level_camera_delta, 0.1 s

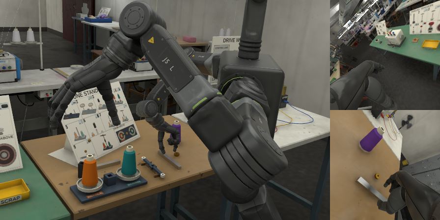R 64 658 1396, 13 97 -22, 85 0 53, 26, tips 15 18 124, 15 75 125, 6 43 74, -10 40 66, -22 39 60. L -140 259 666, 0 100 1, 99 0 15, 96, tips 15 12 123, 21 -106 124, 4 -106 125, -13 -107 122, -28 -104 102. Base. Camera 711, 2 32 95, 100 -7 0

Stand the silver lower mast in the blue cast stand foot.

R500504500500500500499t500501500i500500500m500500499r500499500l500500500 L500500500 B500500500
